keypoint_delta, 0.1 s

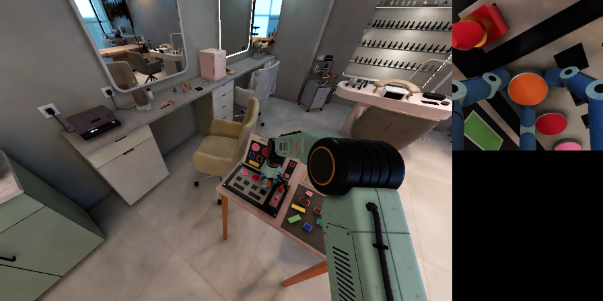R 213 661 454, 0 100 0, -100 0 6, 42, tips 0 -29 147, 26 14 146, -25 15 146. Base. Camera 689, 0 69 73, 100 0 0

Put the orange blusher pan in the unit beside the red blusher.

R500501500507499500493500500t500498500i503501500m497503500
